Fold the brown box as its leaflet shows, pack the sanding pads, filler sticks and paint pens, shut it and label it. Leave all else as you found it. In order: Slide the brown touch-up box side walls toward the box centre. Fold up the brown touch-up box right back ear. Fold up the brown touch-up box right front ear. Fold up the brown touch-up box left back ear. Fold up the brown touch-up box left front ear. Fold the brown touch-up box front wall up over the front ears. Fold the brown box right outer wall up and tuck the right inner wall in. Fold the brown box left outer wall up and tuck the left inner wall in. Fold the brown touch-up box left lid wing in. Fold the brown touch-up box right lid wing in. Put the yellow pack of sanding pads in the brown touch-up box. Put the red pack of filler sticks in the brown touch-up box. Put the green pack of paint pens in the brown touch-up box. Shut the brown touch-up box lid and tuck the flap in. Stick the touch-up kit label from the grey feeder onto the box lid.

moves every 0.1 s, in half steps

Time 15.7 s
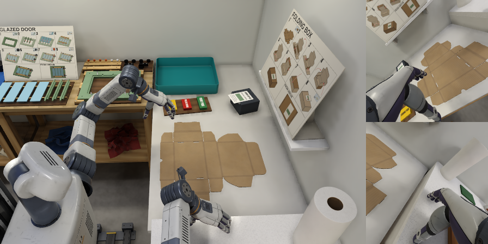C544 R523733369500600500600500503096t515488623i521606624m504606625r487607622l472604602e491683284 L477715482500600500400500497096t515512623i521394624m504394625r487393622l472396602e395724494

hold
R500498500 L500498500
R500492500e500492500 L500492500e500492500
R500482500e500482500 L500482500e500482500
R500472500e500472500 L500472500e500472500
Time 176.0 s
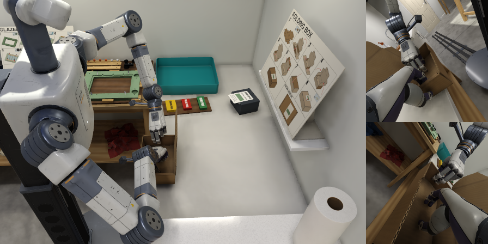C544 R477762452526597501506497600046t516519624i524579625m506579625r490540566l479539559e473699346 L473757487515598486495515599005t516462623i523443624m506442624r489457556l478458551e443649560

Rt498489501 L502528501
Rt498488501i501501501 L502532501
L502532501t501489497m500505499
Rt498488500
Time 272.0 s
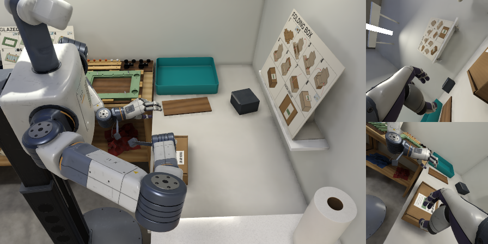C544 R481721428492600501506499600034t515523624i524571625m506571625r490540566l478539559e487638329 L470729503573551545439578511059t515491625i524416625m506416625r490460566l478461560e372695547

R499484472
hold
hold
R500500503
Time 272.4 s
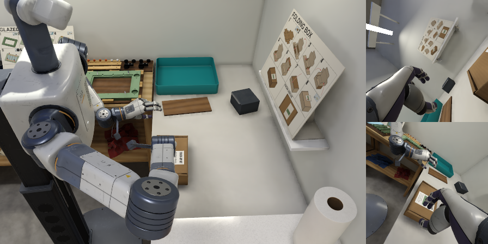C544 R480719425492600501506499600034t515523624i524571625m506571625r490540566l478539559e485636326 L470729503573551545439578511059t515491625i524416625m506416625r490460566l478461560e372695547

hold
hold
L497500498
L497500498
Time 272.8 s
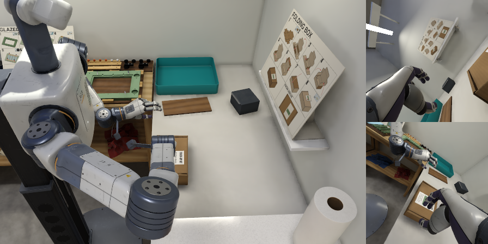C544 R480719425492600501506500600034t515523624i524571625m506571625r490540566l478539559e485636326 L470729503573551545439578511059t515491625i524416625m506416625r490460566l478461560e371695547

hold
hold
hold
hold
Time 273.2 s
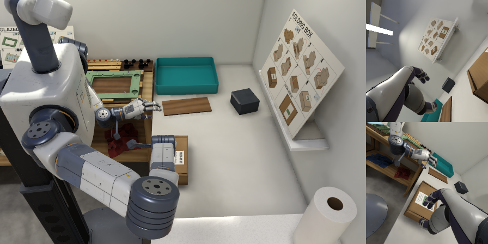C544 R480719425492600501506500600034t515523624i524571625m506571625r490540566l478539559e485636326 L470729503573551545439578511059t515491625i524416625m506416625r490460566l478461560e371695547

hold
hold
hold
hold
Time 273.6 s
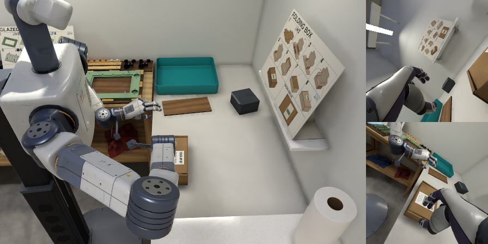C544 R480719425492600501506500600034t515523624i524571625m506571625r490540566l478539559e485636326 L470729503573551545439578511059t515491625i524416625m506416625r490460566l478461560e371695547

done
